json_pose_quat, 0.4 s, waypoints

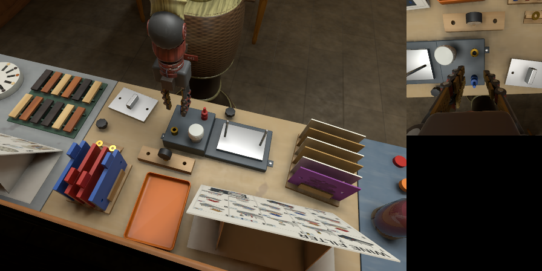R 540 46 154, 0 0 -100, -4 -100 0, 42. Base. Camera 983 227 785, -49 -10 -87, -23 97 2
{"arm": {"position": [0.540, 0.046, 0.154], "rotation": [0.000, -1.000, 0.019, 0.000], "gripper": 0.042}, "base": [0.000, 0.000, 0.000]}

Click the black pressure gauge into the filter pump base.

{"arm": {"position": [0.660, 0.037, 0.142], "rotation": [0.003, -1.000, 0.019, -0.004]}}
